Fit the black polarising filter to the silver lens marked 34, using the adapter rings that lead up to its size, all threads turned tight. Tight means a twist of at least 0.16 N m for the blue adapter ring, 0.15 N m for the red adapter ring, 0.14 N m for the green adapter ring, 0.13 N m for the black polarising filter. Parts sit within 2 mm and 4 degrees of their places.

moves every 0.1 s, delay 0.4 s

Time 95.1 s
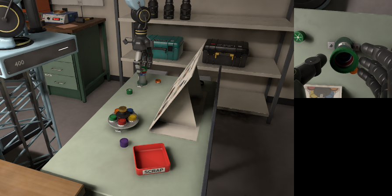C529 R496608541500600500521500598067t500454676i530544678m500545678r470544678e444440514

R500500500500447500500
R500500501501447500500
R500500501501446501500
R500500500501447501500e513507476
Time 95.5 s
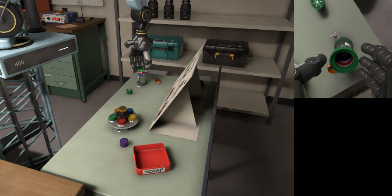C529 R497608541500600500442500581067t500454676i530544678m500545678r470544678e450441503

R500500501501449500500
R499500501501455500500
R500500500500464500500
R500500500500477500500
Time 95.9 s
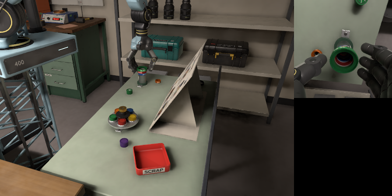C529 R497608541500600500401500513067t500454676i530544678m500545678r470544678e456443493

R499500501500491500500
hold
R500500499
hold
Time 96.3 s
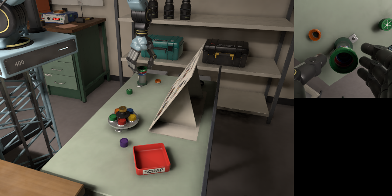C529 R497608541500600500415500447067t500454676i530544678m500545678r470544678e461446484

hold
R500500500500501500500t500502500i500498501m500498500r500498500
R500500500500503500500t500506500i500495501m500494500r500494500
R500500500500504500500t500509500i500492500m500491500r500491499
